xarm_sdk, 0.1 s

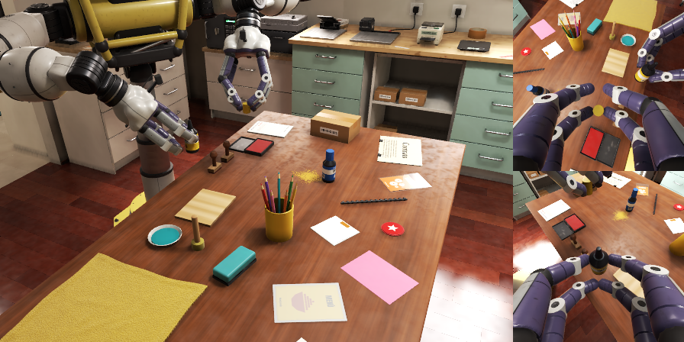R 833 -120 162, 7 67 -74, 99 -10 0, 35, tips 30 -29 235, 29 31 235, -29 11 229, -29 -12 229. L 843 100 241, 46 -33 -82, -60 -80 -1, 17, tips 30 21 234, 29 -21 234, -29 -23 235, -29 23 235. Camera 1994 -514 739, -76 42 -50, 50 86 -3
right.set_servo_cartesian([833.5, -120.2, 162.4, 179.8, -42.6, 84.3])
right.set_gripper_position(146)
right.move_thumb(29.6, -29.0, 235.1)
right.move_index(29.5, 31.2, 235.2)
right.move_middle(-29.5, 10.7, 228.9)
right.move_ring(-29.5, -12.1, 229.2)
left.set_servo_cartesian([842.8, 100.0, 241.2, -179.2, -34.9, -37.0])
left.set_gripper_position(71)
left.move_thumb(29.6, 21.0, 234.3)
left.move_index(29.5, -21.4, 234.1)
left.move_middle(-29.5, -22.8, 234.7)
left.move_ring(-29.5, 23.0, 235.0)

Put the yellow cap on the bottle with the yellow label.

right.set_servo_cartesian([811.3, -68.1, 156.5, 180.2, -43.3, 89.4])
right.set_gripper_position(83)
right.move_thumb(29.6, -12.2, 229.2)
right.move_index(33.5, 7.2, 227.2)
right.move_middle(-29.5, 8.4, 227.7)
right.move_ring(-29.5, -9.8, 228.0)
left.set_servo_cartesian([822.5, 82.8, 267.2, -179.8, -35.1, -48.2])
left.set_gripper_position(72)
left.move_thumb(29.6, 21.8, 234.3)
left.move_index(29.5, -21.7, 234.2)
left.move_middle(-29.5, -12.8, 231.7)
left.move_ring(-29.5, 13.0, 231.1)
